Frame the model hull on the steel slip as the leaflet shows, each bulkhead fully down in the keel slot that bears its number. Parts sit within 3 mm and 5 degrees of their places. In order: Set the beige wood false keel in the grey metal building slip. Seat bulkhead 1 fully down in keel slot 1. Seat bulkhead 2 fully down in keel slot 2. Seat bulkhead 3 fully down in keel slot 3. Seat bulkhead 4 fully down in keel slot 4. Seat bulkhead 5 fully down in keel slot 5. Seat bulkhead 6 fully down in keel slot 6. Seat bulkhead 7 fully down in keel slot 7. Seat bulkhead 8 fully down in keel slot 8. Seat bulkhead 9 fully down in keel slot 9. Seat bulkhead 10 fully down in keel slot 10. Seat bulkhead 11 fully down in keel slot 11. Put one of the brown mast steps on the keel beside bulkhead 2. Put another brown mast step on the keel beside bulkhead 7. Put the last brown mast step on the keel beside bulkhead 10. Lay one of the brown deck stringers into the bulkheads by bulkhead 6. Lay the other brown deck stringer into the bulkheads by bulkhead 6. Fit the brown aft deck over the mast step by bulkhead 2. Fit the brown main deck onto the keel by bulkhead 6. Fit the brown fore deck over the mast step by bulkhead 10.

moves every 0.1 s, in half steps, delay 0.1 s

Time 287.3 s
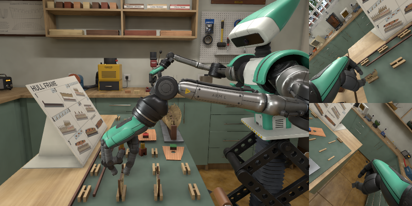C512 R500544603501600500402501478004t515533624i516561625m506544574r490540566l479539560e604518611 L481567366501600500600499504004t515467624i515439626m507456574r490460566l478461559e589527361

L500522500
L500518500
L500512500
L500506500
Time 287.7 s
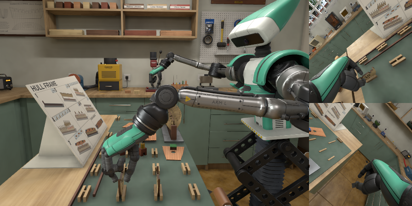C512 R500544603501600500402501478004t515533624i516561625m506544574r490540566l479539560e604518611 L481571366501600500600499504004t515467624i515439626m507456574r490460566l478461559e589528361

hold
hold
L500498500
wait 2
Lt500497500i501504500
Lt500495500i501506500
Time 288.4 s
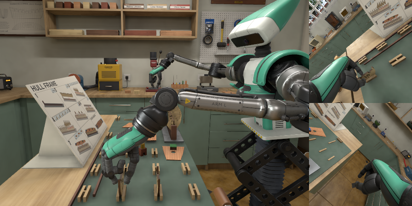C512 R500544603501600500402501478004t515533624i516561625m506544574r490540566l479539560e604518611 L481572366501600500600499504004t515467624i515440626m507456574r490460566l478461559e589528361

Lt500495500i501506500
Lt500495500i501506500
Lt500497500i500503500
L500494500t500496498i500506497r500500499
